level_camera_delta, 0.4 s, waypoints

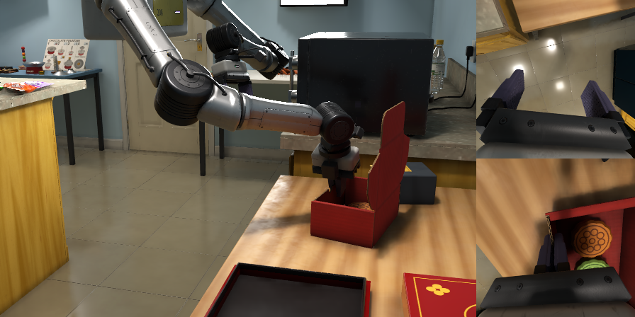R 230 393 1156, 17 94 29, 87 0 -50, 3. L -8 233 1440, 19 93 -30, -62 -12 -78, 94. Base. Camera 453, 0 27 96, 100 0 0

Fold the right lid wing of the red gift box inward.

R469500527500508500500 L500500500
